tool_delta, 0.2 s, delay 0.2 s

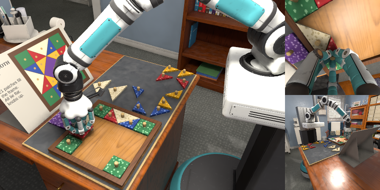R -218 629 586, 0 100 0, -27 0 -96, 9, tips 0 -12 147, 12 -4 146, 7 10 146, -7 11 147, -12 -4 147. Base. Camera 704, 0 63 78, 100 -1 0

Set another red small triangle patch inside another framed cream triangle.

R500500513500500500491t500510495i489503493m493491494r507487492l513504492 B500500500
